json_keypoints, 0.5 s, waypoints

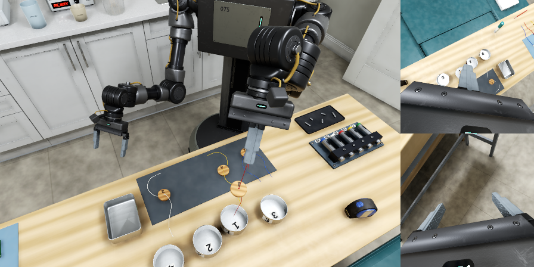R 647 -353 763, 59 0 -81, 0 -100 0, 110. L 781 175 1138, 56 3 -83, 6 -100 0, 0. Camera 1094 185 1555, -61 -22 -76, -34 94 0
{"right": {"points": [576.3, -352.8, 859.8, 646.7, -287.9, 762.5, 646.7, -417.9, 762.7]}, "left": {"points": [714.0, 171.5, 1237.9, 781.4, 165.1, 1138.4, 780.3, 185.1, 1138.3]}}

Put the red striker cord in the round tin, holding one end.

{"left": {"points": [714.0, 171.4, 1237.8, 781.4, 165.0, 1138.2, 780.3, 185.0, 1138.2]}}
